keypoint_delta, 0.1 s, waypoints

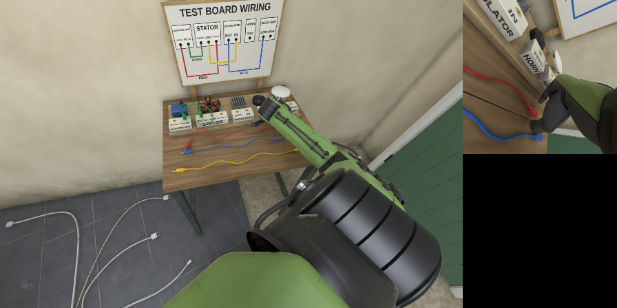R 239 587 577, 57 82 -6, 11 -1 99, 26, tips 15 18 125, 15 75 126, 6 43 74, -10 41 66. Base. Camera 613, 0 81 58, 100 0 0

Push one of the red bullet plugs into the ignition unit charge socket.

R490481499505497507503497497t500504499i500494499m500500499r500500499 B500500500
